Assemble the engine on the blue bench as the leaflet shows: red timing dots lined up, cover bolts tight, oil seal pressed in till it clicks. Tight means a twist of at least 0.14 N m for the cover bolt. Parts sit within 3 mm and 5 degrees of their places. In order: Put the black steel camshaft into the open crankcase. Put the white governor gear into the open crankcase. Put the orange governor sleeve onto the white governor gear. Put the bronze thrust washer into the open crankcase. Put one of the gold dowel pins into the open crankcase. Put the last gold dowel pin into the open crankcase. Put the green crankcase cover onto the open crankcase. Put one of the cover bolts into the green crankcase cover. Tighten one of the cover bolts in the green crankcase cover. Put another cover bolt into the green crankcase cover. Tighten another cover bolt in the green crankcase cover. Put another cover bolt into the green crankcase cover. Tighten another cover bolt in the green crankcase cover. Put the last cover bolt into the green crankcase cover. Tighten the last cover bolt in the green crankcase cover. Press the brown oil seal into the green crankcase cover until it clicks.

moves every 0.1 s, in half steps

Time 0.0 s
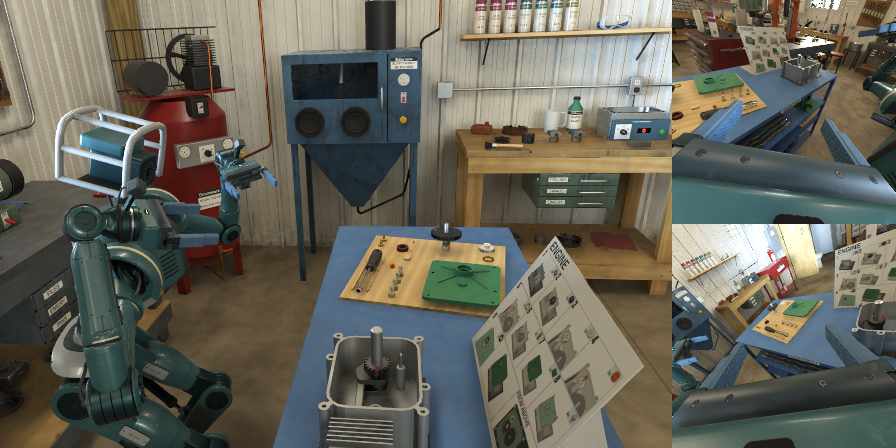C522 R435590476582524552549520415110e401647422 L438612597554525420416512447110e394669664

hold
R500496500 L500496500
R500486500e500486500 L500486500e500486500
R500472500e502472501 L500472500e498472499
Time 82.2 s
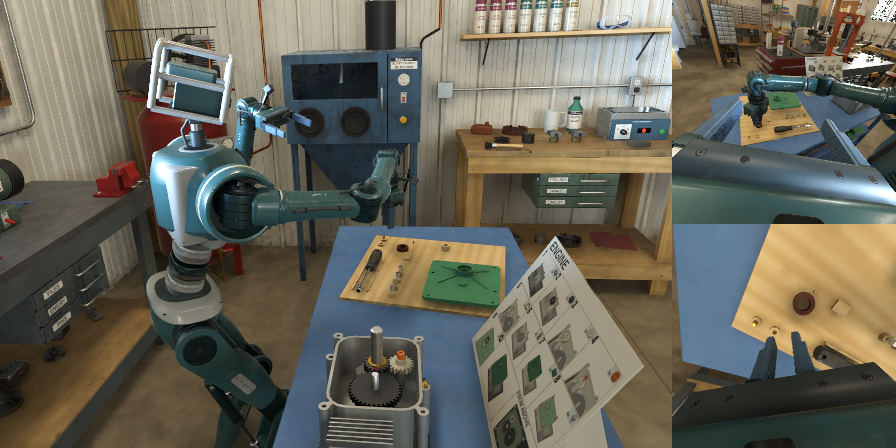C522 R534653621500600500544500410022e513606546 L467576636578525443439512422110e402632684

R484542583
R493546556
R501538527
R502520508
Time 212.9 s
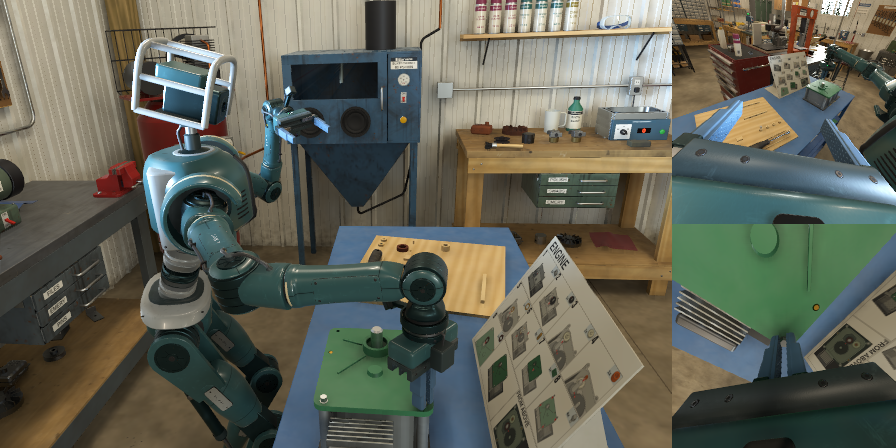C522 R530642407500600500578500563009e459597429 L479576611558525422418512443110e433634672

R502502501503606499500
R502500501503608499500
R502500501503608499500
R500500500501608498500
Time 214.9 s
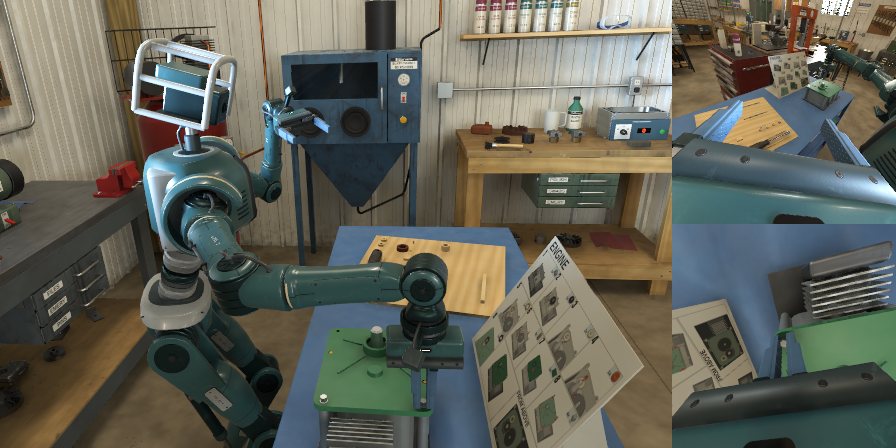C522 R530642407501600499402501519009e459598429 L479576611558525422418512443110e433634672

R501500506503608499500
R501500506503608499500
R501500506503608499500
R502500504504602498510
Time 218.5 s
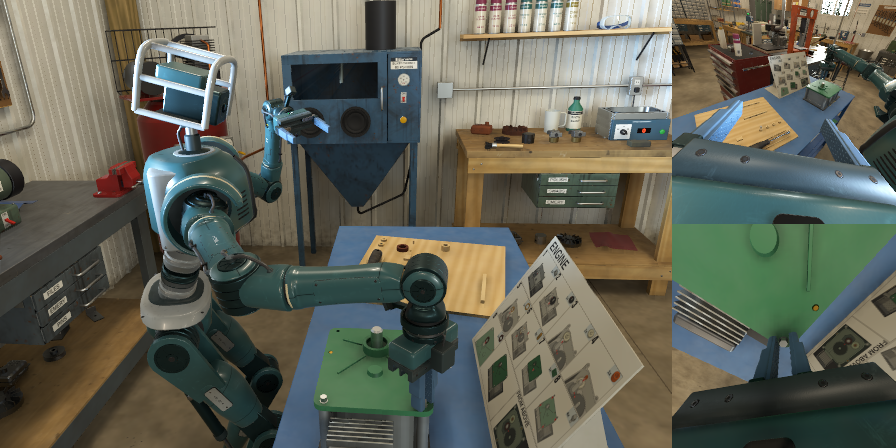C522 R530642407500600500570499571016e459598429 L479576611558525422418512443110e433634672

hold
hold
R500500500500502500484
hold
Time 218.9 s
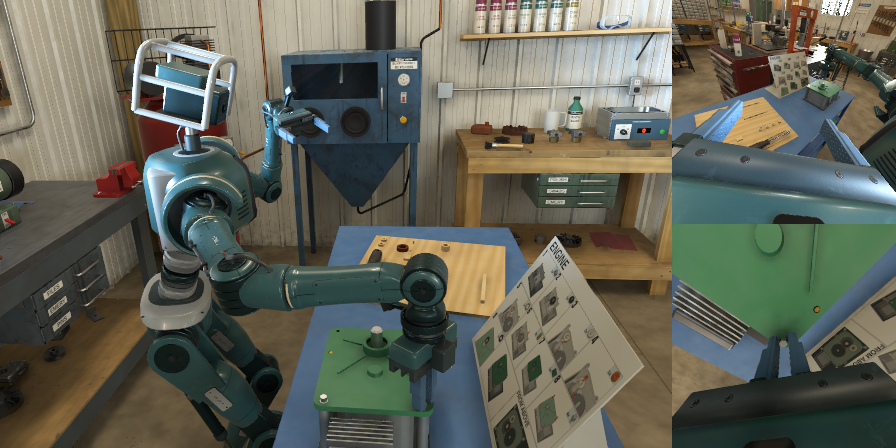C522 R530642407500600500569500572011e459598429 L479576611558525422418512443110e433634672

R502500501500500500500
hold
R502500501500506500500e498494499
R502500501500544500500e499494497
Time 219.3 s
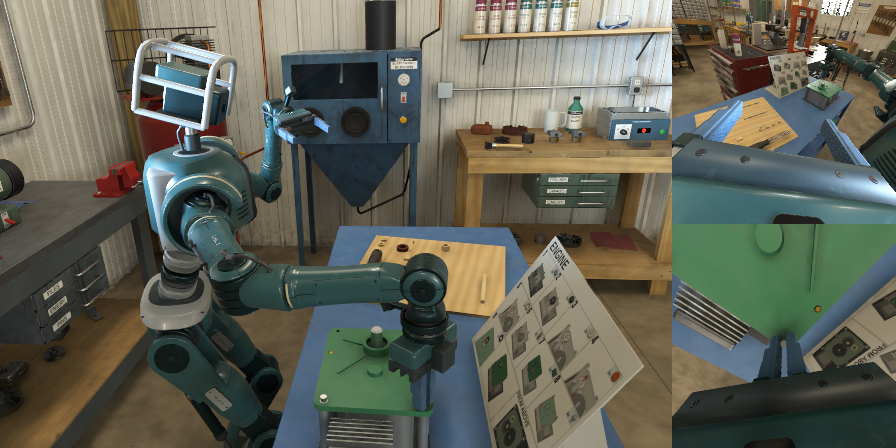C522 R530642407500600500571500571009e459598429 L479576611558525422418512443110e433634672

R502500501501586498500
R502500501501606498500
R502500501503608499500
R502500501503608499500
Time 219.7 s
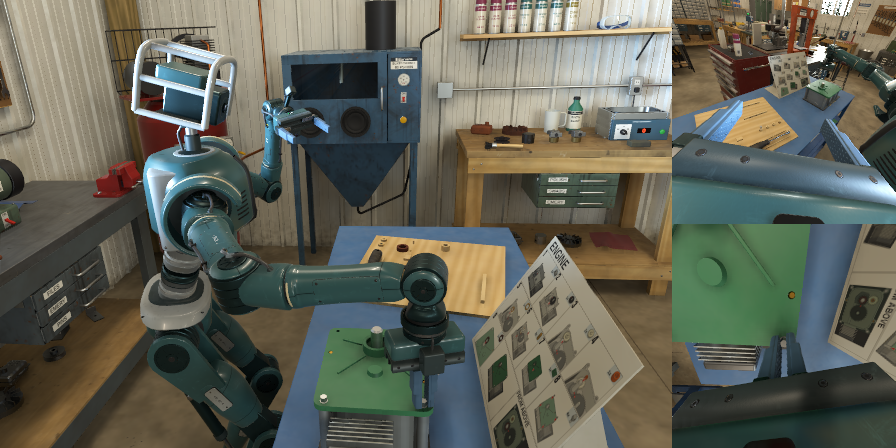C522 R530642407500600500600500508009e459597429 L479576611558525422418512443110e433634672

R502500501501608498500
R500500500501608498500
R499500502501610498500
R499500502503610499500
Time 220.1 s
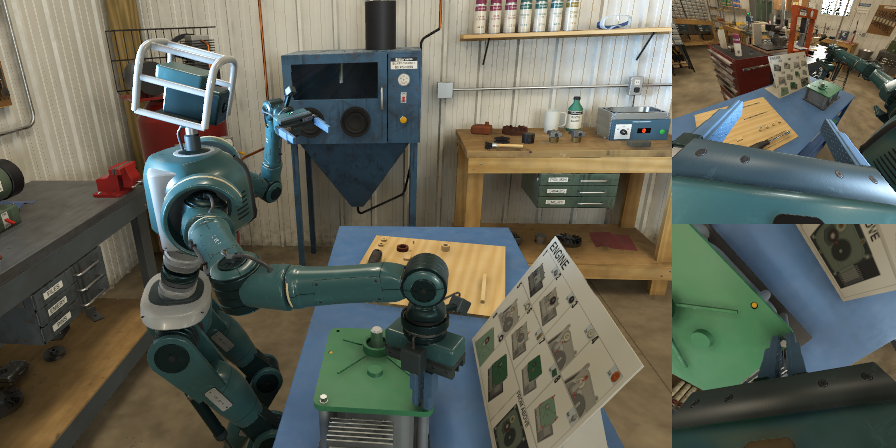C522 R530642407500600500575499434009e459598429 L479576611558525422418512443110e433634672

R499500502503608499500
R499500502503608499500
R499500502502608501500
R499500502502610501500
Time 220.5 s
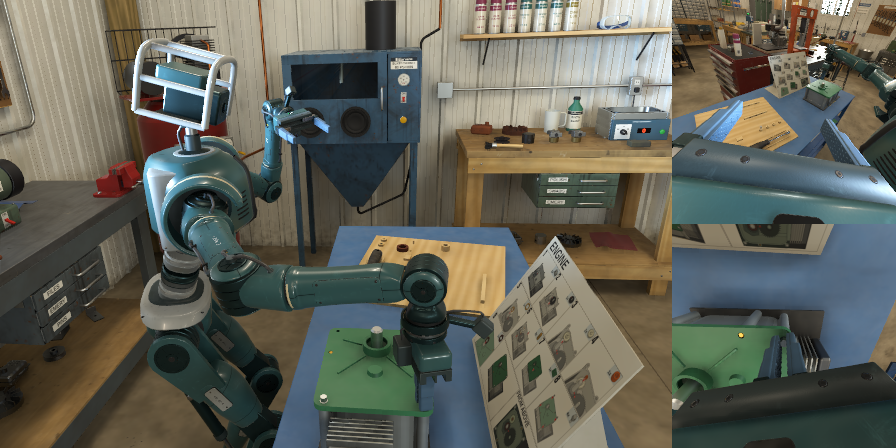C522 R530642407500600500505500400009e459598429 L479576611558525422418512443110e433634672

R498500503503610499500
R498500503503608499500
R498500503503608499500e499496497
R499500504502610501500
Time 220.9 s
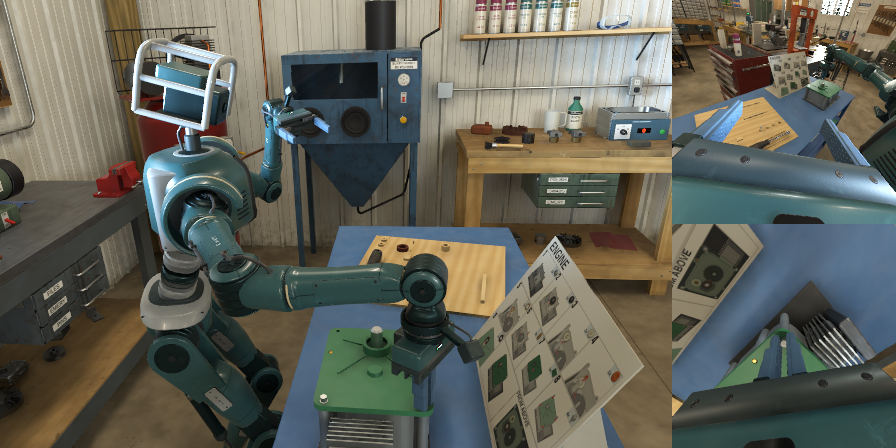C522 R530642407501600500431500428009e459598429 L479576611558525422418512443110e433634672

R499500504503610499500
R499500504503608499500
R499500504503608499500
R499500504503608499500
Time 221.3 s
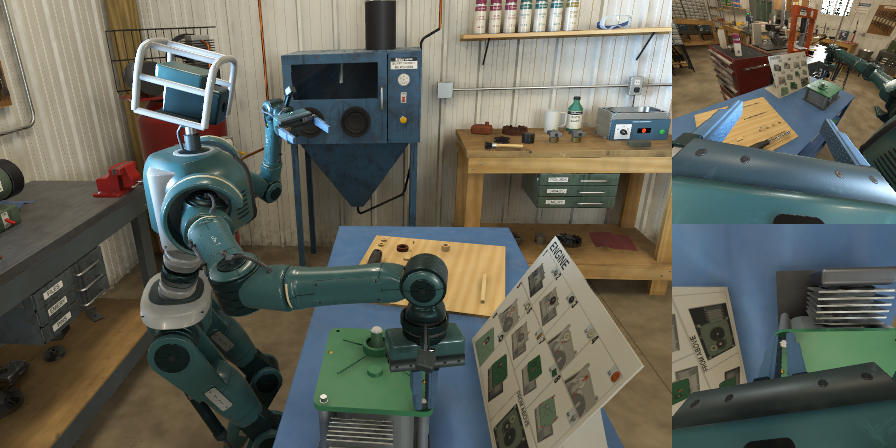C522 R530642407500600499400500500009e459598429 L479576611558525422418512443110e433634672

R499500504503608499500
R501500506504608498500
R501500506504608498500
R502500504503608499500
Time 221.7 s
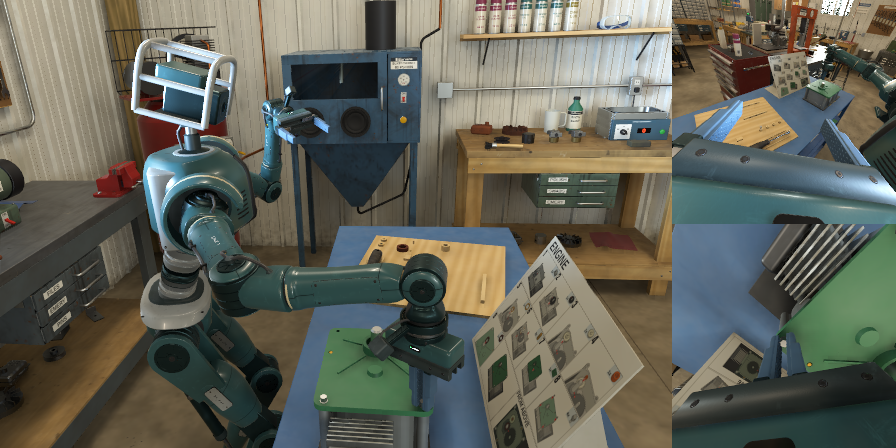C522 R530642407501600499430501572009e459598429 L479576611558525422418512443110e433634672

R502500504503602499510
R502500504503564499507
R499500502503524499500
R498500499
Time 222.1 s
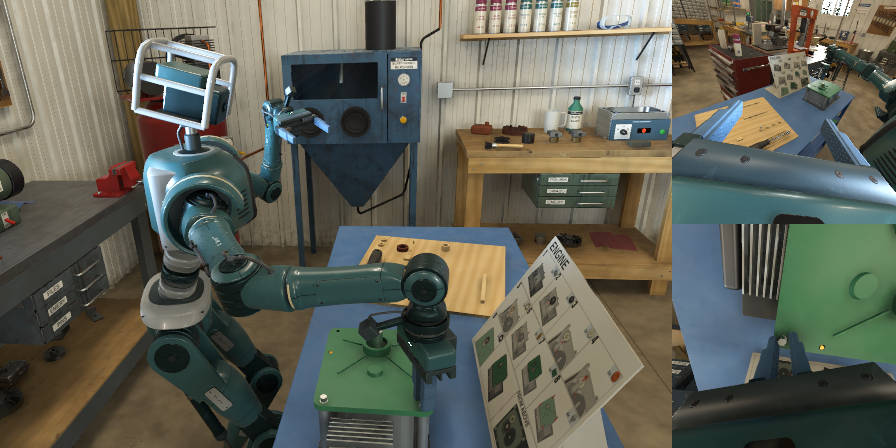C522 R530642408500600500472500596016e459599429 L479576611558525422418512443110e433634672

R498500499500494500500
R500500500497456501500e497494498
R500500500497414501500
R500500500500394500500
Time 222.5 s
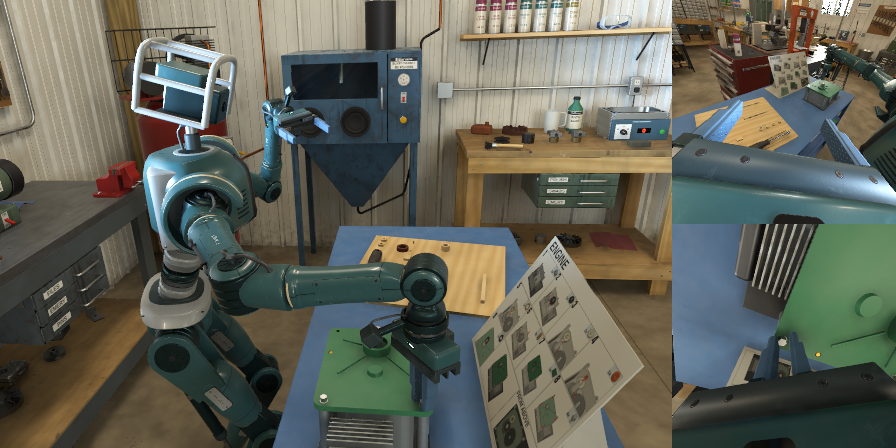C522 R530642407500600500444500583016e459598429 L479576611558525422418512443110e433634672

R500502500500392500500
R500500500497390501500
R500498500497392501500
R500500500499392502500
